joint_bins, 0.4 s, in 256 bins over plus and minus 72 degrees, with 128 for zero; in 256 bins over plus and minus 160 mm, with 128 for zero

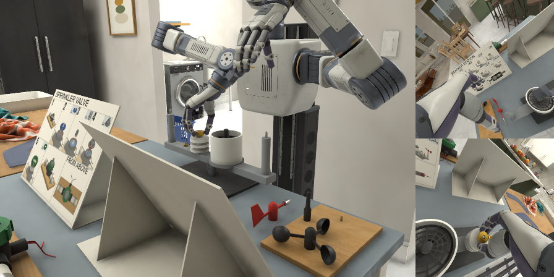R joints 109 0 -103 98 -100 100 -48, 482 60 140, 0 0 -100, 80 -60 0, 24, tips 14 27 124, 24 66 126, 6 67 126, -9 40 61, -21 39 55. L joints 84 52 -35 110 71 -115 41, 502 292 347, 0 0 -100, -100 0 0, 96, tips 15 12 123, 21 -106 124, 4 -106 125, -13 -107 122, -28 -104 102. Torso joints 604. Camera 1124 820 417, -63 -72 -29, -74 67 -3

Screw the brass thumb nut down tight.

128 152 127 151 105 86 64 97 128 124 128 128 133 128 128 132 128 127 128 131 128 128 129 128 128 128 128 128 128 128 255 128 128 128 128 128 128 128 128 128 128 128 128 128 128 128 128
